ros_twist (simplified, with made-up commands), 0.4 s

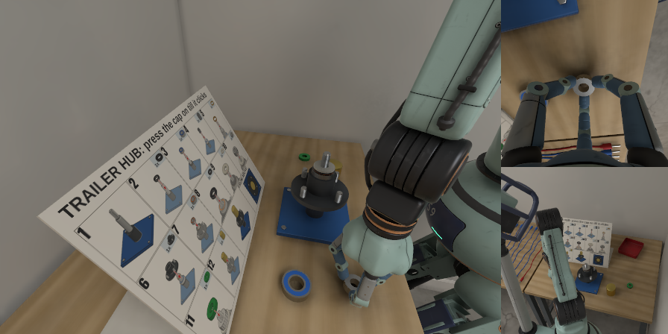R 279 227 26, 0 0 -100, -75 66 0, 26, tips 0 -23 147, 19 10 146, -17 9 146. Base. Camera 412 484 418, 17 -81 -56, -98 -21 1

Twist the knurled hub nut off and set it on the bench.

twist: {linear: {x: -0.001, y: 0.000, z: -0.019}, angular: {x: -0.01, y: 0.00, z: -0.01}}
gripper: {position: 0.028}
thumb: {thumb_x: 0.000, thumb_y: -0.052, thumb_z: 0.022}
index: {index_x: 0.047, index_y: 0.033, index_z: 0.026}
middle: {middle_x: -0.048, middle_y: 0.035, middle_z: 0.027}
cmd_vel: {linear: {x: 0.000, y: 0.000}, angular: {z: 0.000}}
